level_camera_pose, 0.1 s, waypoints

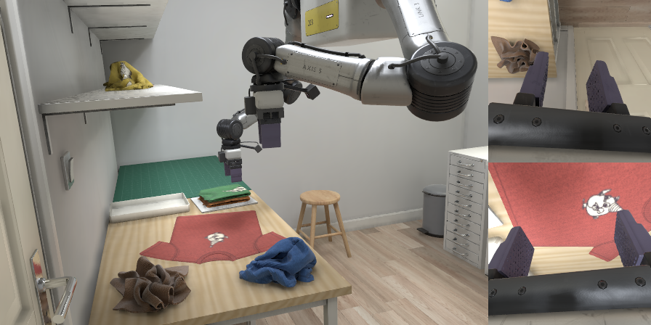R -64 367 1440, 0 100 0, 26 0 -97, 94. L 45 141 841, 0 100 0, 6 0 -100, 46. Base. Camera 576, -1 22 98, 100 6 0
R484592610500600500526500403094 L511535460500600500506500400046 B500500500

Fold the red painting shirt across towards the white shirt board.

R485592607 B500485500
